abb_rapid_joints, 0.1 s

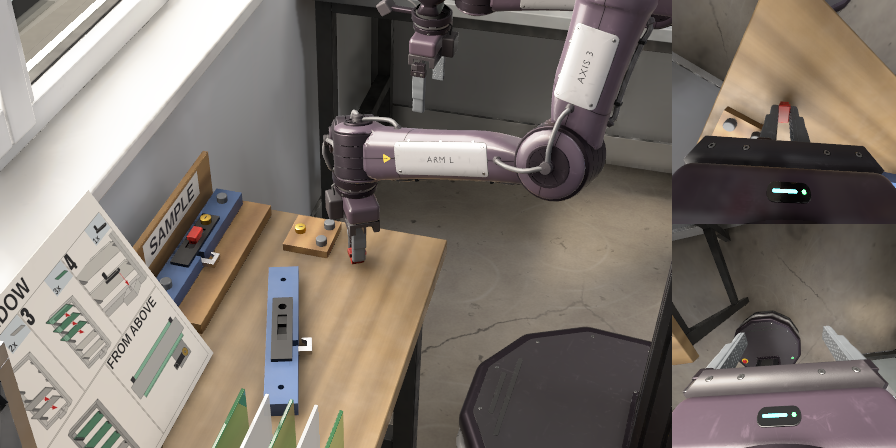R joints -7 2 -12 100 8 -93 5, 412 -164 111, 0 0 -100, 0 -100 0, 110. L joints 3 16 -11 78 -56 -70 -81, 413 208 26, 0 0 -100, -56 83 0, 15. Torso joints 820. Base. Camera -11 1339 1027, 29 -73 -62, -93 -36 -2
T_ROB_R: MoveAbsJ [-6.5,1.8,-12.0,99.9,7.5,-93.1,4.6], vmax, fine, tool0;
T_ROB_R: g_MoveTo 110.0;
T_ROB_L: MoveAbsJ [3.4,15.7,-11.1,78.4,-56.2,-70.4,-81.0], vmax, fine, tool0;
T_ROB_L: g_MoveTo 14.8;
Set_torso [820.4];
Set_base [0.0,0.0,0.0];

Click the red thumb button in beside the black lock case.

T_ROB_L: MoveAbsJ [3.2,14.9,-9.5,79.4,-58.4,-71.9,-80.2], vmax, fine, tool0;
T_ROB_L: g_MoveTo 0.0;
